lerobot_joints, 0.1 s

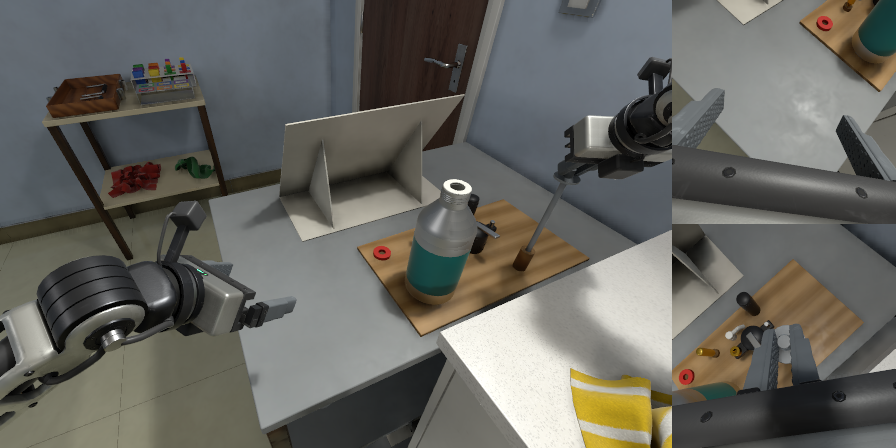R joints 37 94 -35 109 -114 61 46, 464 -510 1045, 60 -25 -76, -38 -92 0, 13. L joints 40 34 -54 124 -142 68 23, 434 14 949, 50 -54 -67, -73 -68 0, 110. Torso joints 426. Base. Head -15 40. Camera 122 -22 1309, 74 -20 -64, -26 -97 0
{"right_j1.pos": 36.8, "right_j2.pos": 94.0, "right_j3.pos": -34.5, "right_j4.pos": 108.5, "right_j5.pos": -113.7, "right_j6.pos": 60.8, "right_j7.pos": 45.9, "right_grip.pos": 12, "left_j1.pos": 39.7, "left_j2.pos": 34.2, "left_j3.pos": -54.2, "left_j4.pos": 124.4, "left_j5.pos": -141.8, "left_j6.pos": 67.9, "left_j7.pos": 23.2, "left_grip.pos": 100, "t1.pos": 426.3, "forward.pos": 0.0, "left.pos": 0.0, "turn_left.pos": 0.0, "pan.pos": -15.1, "tilt.pos": 40.0}

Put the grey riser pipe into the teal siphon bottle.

{"right_j1.pos": 37.0, "right_j2.pos": 93.9, "right_j3.pos": -34.3, "right_j4.pos": 108.5, "right_j5.pos": -113.5, "right_j6.pos": 61.2, "right_j7.pos": 45.6, "right_grip.pos": 0, "left_j1.pos": 39.7, "left_j2.pos": 34.2, "left_j3.pos": -54.2, "left_j4.pos": 124.4, "left_j5.pos": -141.8, "left_j6.pos": 67.9, "left_j7.pos": 23.2, "left_grip.pos": 100, "t1.pos": 426.3, "forward.pos": 0.0, "left.pos": 0.0, "turn_left.pos": 0.0, "pan.pos": -15.1, "tilt.pos": 40.0}
